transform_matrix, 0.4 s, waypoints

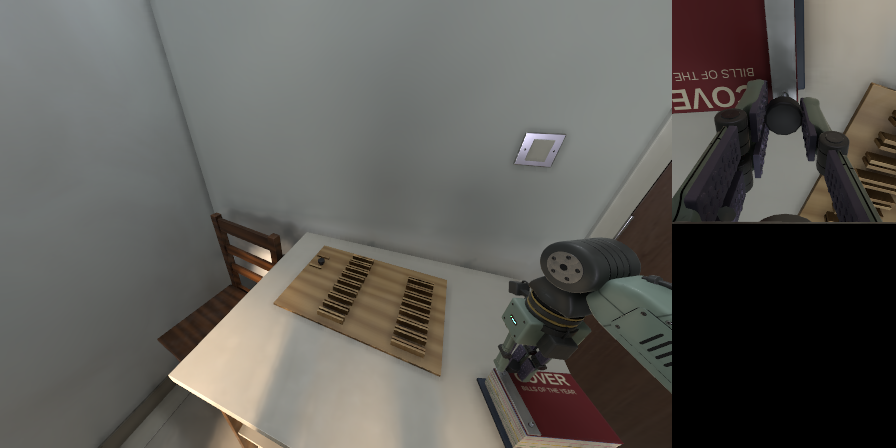R 542 -264 110, 1 0 -100, -6 100 0, 23. Base. Camera 244 18 552, 85 17 -50, 20 -98 0
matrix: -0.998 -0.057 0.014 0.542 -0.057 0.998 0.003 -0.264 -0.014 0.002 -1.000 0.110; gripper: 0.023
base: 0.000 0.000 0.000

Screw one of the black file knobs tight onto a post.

matrix: -0.998 -0.064 0.007 0.542 -0.064 0.998 -0.002 -0.263 -0.007 -0.003 -1.000 0.107; gripper: 0.000
